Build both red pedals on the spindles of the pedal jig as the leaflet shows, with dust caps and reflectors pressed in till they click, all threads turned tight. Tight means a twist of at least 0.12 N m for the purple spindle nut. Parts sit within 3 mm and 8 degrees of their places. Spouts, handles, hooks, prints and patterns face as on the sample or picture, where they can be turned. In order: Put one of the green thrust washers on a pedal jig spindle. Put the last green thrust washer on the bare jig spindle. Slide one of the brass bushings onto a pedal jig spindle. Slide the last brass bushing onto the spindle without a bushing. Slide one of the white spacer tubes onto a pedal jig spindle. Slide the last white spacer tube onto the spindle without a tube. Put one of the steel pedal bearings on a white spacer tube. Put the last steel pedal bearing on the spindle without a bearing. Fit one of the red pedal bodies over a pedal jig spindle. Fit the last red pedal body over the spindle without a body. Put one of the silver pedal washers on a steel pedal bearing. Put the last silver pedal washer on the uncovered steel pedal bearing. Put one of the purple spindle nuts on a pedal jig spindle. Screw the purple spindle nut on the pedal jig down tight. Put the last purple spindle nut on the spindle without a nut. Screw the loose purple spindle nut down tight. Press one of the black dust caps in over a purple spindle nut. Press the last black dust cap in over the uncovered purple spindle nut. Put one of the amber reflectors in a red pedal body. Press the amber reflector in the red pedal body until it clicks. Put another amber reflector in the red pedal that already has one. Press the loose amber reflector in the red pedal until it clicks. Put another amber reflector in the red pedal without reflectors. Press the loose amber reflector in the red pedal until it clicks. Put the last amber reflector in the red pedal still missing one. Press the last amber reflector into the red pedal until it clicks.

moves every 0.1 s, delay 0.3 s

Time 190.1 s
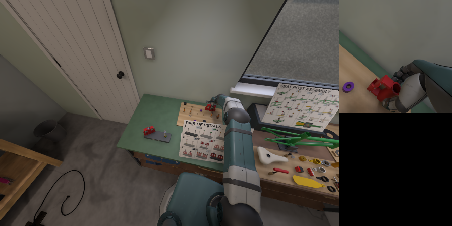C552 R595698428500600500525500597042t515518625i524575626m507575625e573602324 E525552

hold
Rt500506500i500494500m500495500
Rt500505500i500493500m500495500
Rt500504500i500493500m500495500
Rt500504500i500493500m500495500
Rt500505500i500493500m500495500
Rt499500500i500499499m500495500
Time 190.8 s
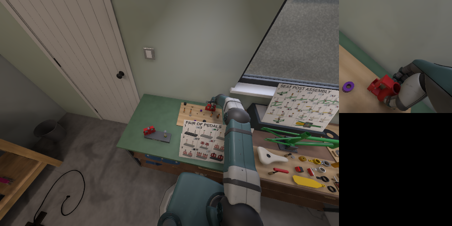C552 R595698428500600500525500597029t516525625i524568626m507570625e573603324 E525552

Rt500502499i500497499m500499500
Rt501510498i499493498m500497499
Rt502517495i498490497m499495497
Rm499494497
Rt501516496i498490497
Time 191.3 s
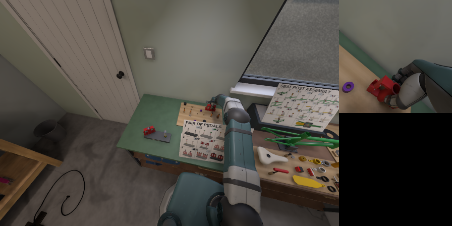C552 R595698428500600500525500597023t515525625i524563626m507564626e573602324 E525552

Rm500494498
hold
Rt502515496
hold
R500495499
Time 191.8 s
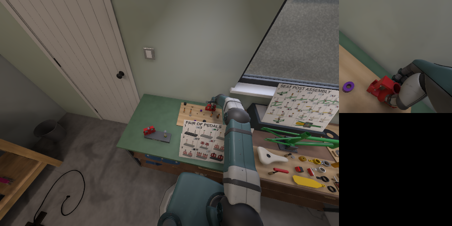C552 R595698428500600500525500597020t515528624i524562626m506564625e573603324 E525552

R500486499
R499479499
R496476498
R487478493500498500500t503517495i498489497m500493497
R475482486499496500500t503519495m500492497
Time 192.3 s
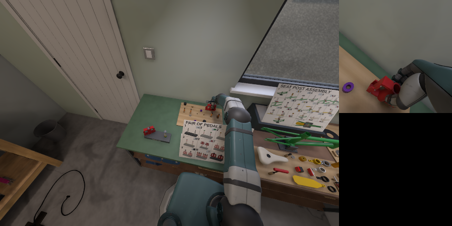C552 R595696427500600500525500597020t515528624i524562626m506564625e572600323 E525552

R464484479499495500500t503521493i498487496m500491496
R458485476499494500500
R455486475499494500500
R454486475499494501500
R453486475499493501500
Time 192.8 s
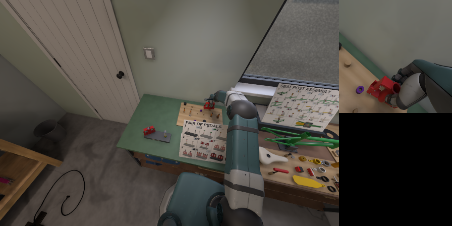C552 R585685421500600500520500598020t515528624i524562626m506564625e568584320 E525552

R453486474499493500500
R454486474499492500500
R454486475498492500500
R454486475498492500500
R454486474499492501500t504520494
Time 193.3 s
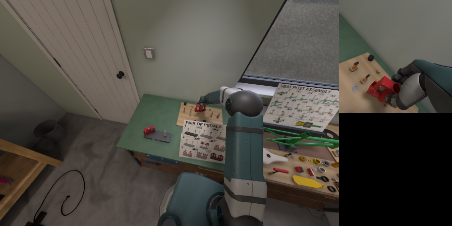C552 R561677407500600499508501600019t515528624i525562626m507564625e557567312 E525552

R454486473499492501500
R454486472499491500500
R455488471499491500500
R457489468500491501500
R459489465500491501500
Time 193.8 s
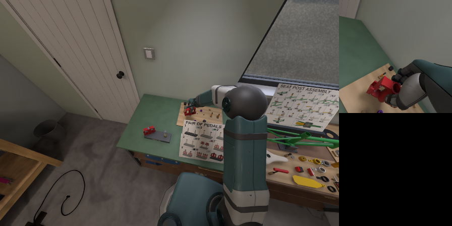C552 R537670392500600498492502600020t515528624i525562626m507564625e547555302 E525552

R459490463500491501500
R461491462500491501500
R463492463501491501500
R469493468501492500500
R477495475500493500500
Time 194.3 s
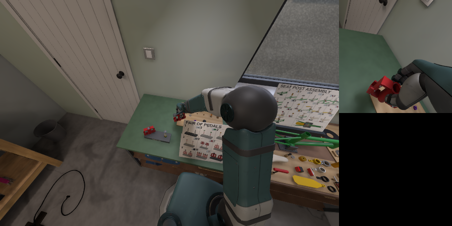C552 R515664374501600498475502597020t515528624i525562626m507564625e540546290 E525552

R485498484500496500500
R492499493
hold
hold
R499500500500500500500
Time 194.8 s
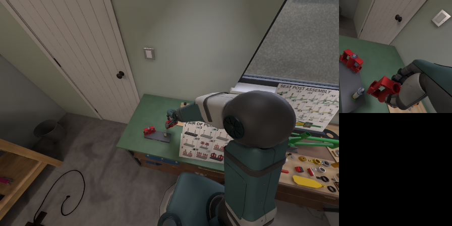C552 R501661359500600500462500593020t515528624i525562626m507564625e536541280 E525552

hold
R500499500
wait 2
Rt505521494i497487495m499492497
hold
R498502499
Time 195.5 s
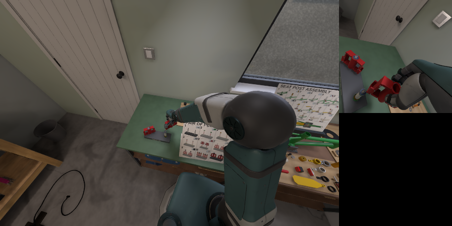C552 R500660358500600500462500593020t515528624i525562626m507564625e536541280 E525552

R493505496500500501500
R488507494500499502500
R487508493500499502500
R487509493500500502500t502521493i497486495
R487509493500500502500
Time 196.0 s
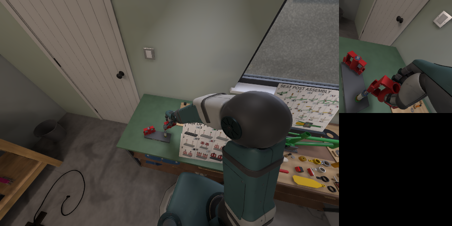C552 R498662357499600500462500592019t517528625i524562626m506563625e535541281 E525552

R489509494500499502500
R491510495
R495511497
R498511499
R499509500
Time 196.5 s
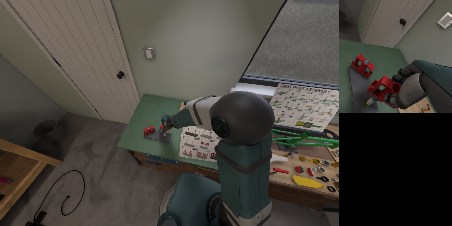C552 R491667354496600500461499592019t516528624i524562626m506563625e532543283 E525552

R500506499
hold
R501501500
hold
R500500501t501521493
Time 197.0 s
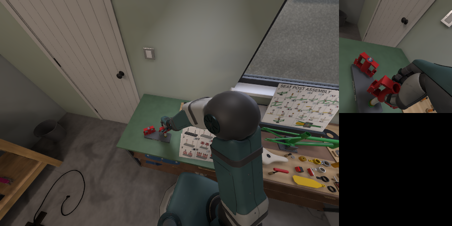C552 R490672353495600499460499592019t516528624i524562626m506563625e529546286 E525552

hold
R499500500
R499500499
hold
R501500499
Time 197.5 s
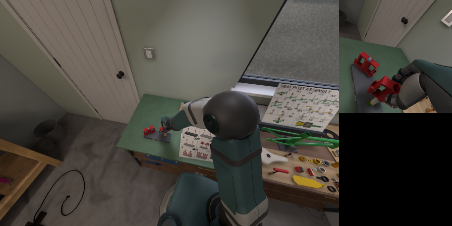C552 R490672354495600500460499592019t515528624i524562626m506563625e529546286 E525552

R501500500
hold
hold
R500500500
hold
hold
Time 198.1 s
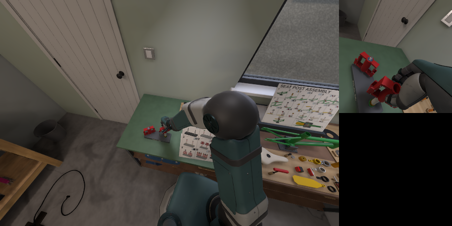C552 R490673353495600500460498592019t514528624i524562626m506563625e529546286 E525552

R500508500
R500517500
R500522500
R500522500
R501520500
R501517500
R500512499
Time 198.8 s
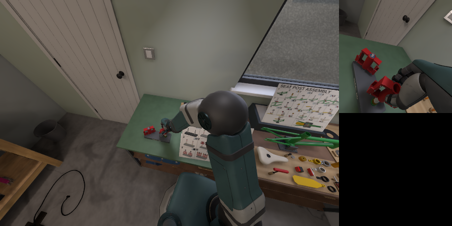C552 R490679353495600499460499592019t514528624i524562626m506563625e527550291 E525552

R500506499
R501502500
hold
R500500501
Rt504521493
